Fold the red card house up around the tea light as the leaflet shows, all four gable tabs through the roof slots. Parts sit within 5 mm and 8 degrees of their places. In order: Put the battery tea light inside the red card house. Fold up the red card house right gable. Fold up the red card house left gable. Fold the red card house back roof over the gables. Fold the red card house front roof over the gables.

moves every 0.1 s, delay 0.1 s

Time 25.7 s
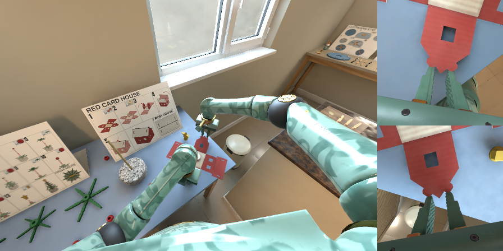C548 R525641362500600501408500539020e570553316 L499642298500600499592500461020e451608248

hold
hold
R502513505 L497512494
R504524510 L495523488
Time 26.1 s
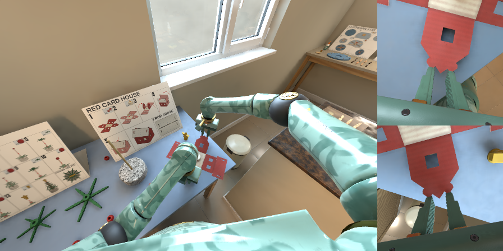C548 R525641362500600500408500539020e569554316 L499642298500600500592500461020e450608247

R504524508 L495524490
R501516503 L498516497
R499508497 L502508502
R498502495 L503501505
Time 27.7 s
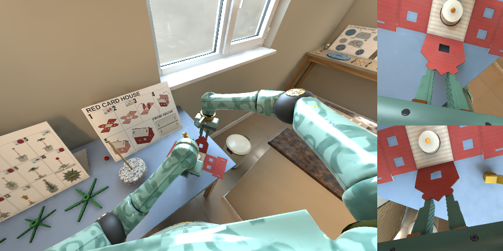C548 R521634352493598483408500539020e573550316 L503634309507598517592500462020e448605255

R490495476487500505500 L510495524513500494500
R490498477486500506500 L509498522514500494500
R491500480487500505500 L507500518513500494500
R494502485489500504500 L506501514511500495500
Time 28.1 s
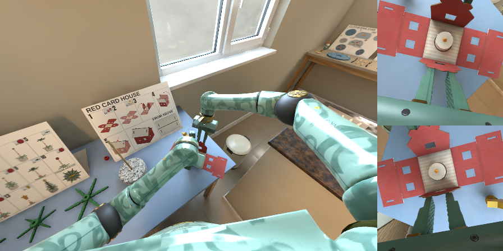C548 R517632342486593465408500539020e573553315 L507633319514593534592500462020e443604259

R496501491493500503500 L504501508507500497500
R499500498499500501500 L501500501502500499500
R504498508506500498500 L497499491495500502500
R508498517512500495500 L492498481488500505500e510502498
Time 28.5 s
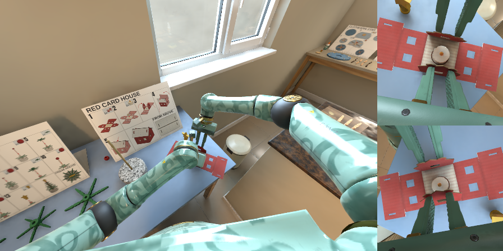C548 R516632339483590459408500539020e573554315 L508633321517590541592500462020e442604258

R511500525516500493500e503486503 L489499473484500507500
R513502530516500493500e500488503 L487502470483500507500
R512499528509503496500 L485500471489497504500
R510495523501507499500 L484496476497493501500
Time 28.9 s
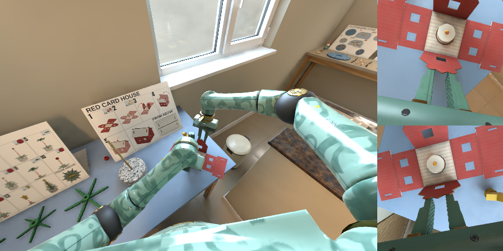C548 R520632350491597478408501539020e573550316 L503633310509597521592500462020e447606254

R505492513498512501500 L483496488499488499500
R501493504498516502500 L483498500498483499500
R499494499498518501500 L485500507497481499500
R499495497498518501500 L486500509497481500500
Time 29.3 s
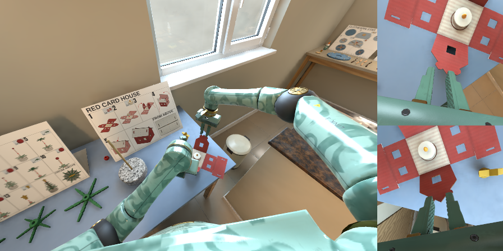C548 R522630355486596478417500556020e575549316 L497631307507598521598497480020e448608248

R498495495498518501500 L486500510497481499500
R497495495498519501500 L486500510497481499500
R498495495497519501500e511493499 L485501510497481499500e505498503
R498496495497518501500e511492498 L486500510497481499500e498497509
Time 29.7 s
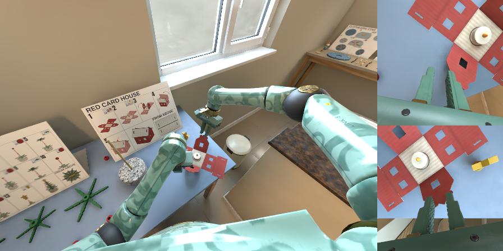C548 R521628353479596480435501576020e579547315 L491632311503598517600495508020e451608248

R498497495498518501500e511493498 L485500511497481500500e498496509
R497497494498518501500 L486500511497481499500e504497506
R498497494498518501500 L488501512497481499500e502496508
R498497495498518501500 L490502514497481499500e498495513
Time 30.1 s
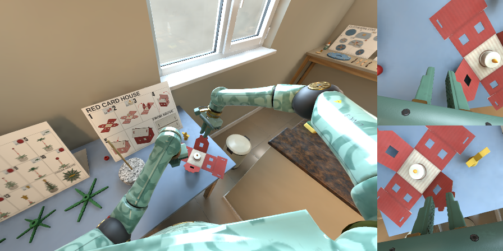C548 R520627351472595483457503590020e584544315 L485632316501599513593495535020e451606252

R498497496498518501500 L492504517498481499500e498493516
R498498495498518502500 L494506520498481499500e502493516
R498498495498519502500 L497506521497481499500e504491518
R499499495498519501500 L498506522497481499500
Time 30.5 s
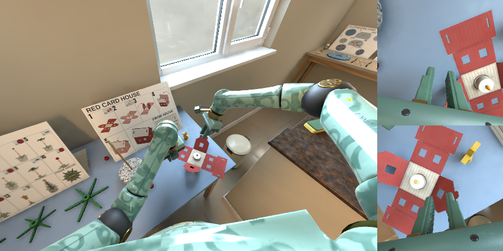C548 R519626349467594489482505598020e588542313 L482634324499600509580496560020e452603259

R498499496498518501500 L498507523498481499500
R498500495497518501500 L498508523498482499500
R498499495497518501500 L498508523498482499500
R499499496498518501500 L498507523498481499500
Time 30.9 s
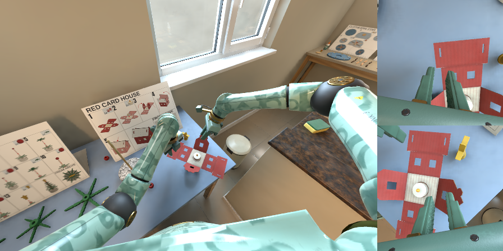C548 R519626347463593495509509599020e591540313 L481638333499600503561498579020e454598267

R499499496498518501500 L498506523498481499500
R499499495498517501500 L498506521498484499500
R499499497499511500500 L499504513499490499500
hold
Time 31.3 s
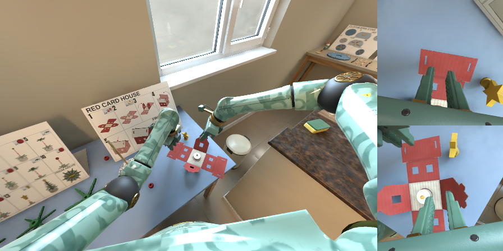C548 R518625346461592502533512594020e592537312 L480641342499600499540501592020e455591275

hold
hold
R500500499500500500540 L500499500501500500516
R500500499500500500540
